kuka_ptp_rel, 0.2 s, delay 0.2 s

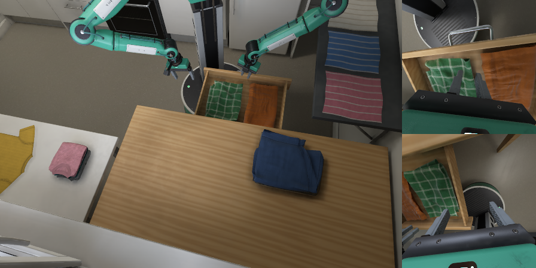R joints 66 60 -121 132 37 -55 -64, 309 -225 886, 7 17 -98, -44 -88 -19, 90. L joints 69 30 -127 113 54 -52 53, 333 113 811, -10 -10 -99, 70 70 -14, 28. Torso joints 802. Base. Camera 1205 -225 1984, -44 1 -90, 22 97 -9

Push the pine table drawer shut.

R: PTP_REL {A1 -0.02, A2 0.00, A3 -0.02, A4 -0.11, A5 0.02, A6 0.11, A7 -0.06}
L: PTP_REL {A1 -1.74, A2 -0.29, A3 -0.14, A4 1.95, A5 -5.23, A6 -4.98, A7 -1.67}
